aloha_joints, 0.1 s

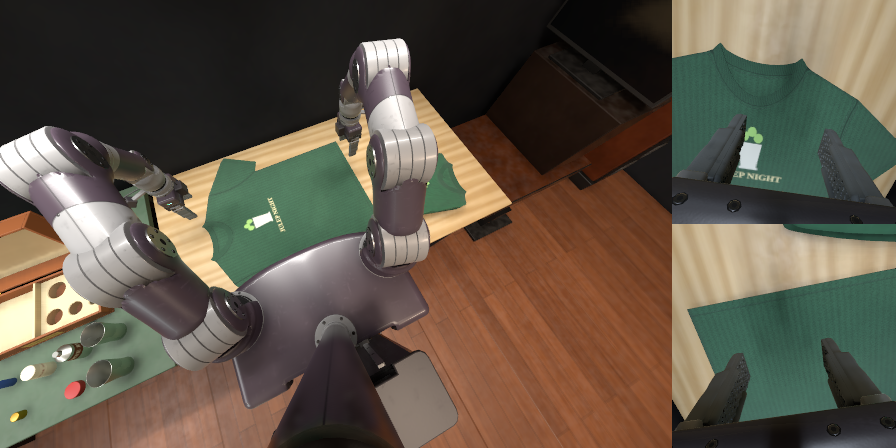R joints 16 38 30 73 0 38 -105, 501 -310 206, 1 0 -100, -100 0 -1, 71. L joints 13 44 16 85 0 35 -103, 501 291 203, 0 0 -100, 100 -1 0, 71. Torso joints 845. Base. Camera -7 -23 894, 32 -15 -94, -42 -91 0
[0.228, 0.776, 0.275, 1.482, -0.001, 0.603, -1.803, 0.76, 0.271, 0.662, 0.528, 1.275, 0.003, 0.669, -1.840, 0.76, 0.845, 0.000, 0.000, 0.000]

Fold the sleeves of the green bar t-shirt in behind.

[0.228, 0.776, 0.274, 1.479, -0.001, 0.607, -1.803, 0.76, 0.271, 0.664, 0.526, 1.274, 0.003, 0.671, -1.839, 0.76, 0.840, 0.000, 0.000, 0.000]
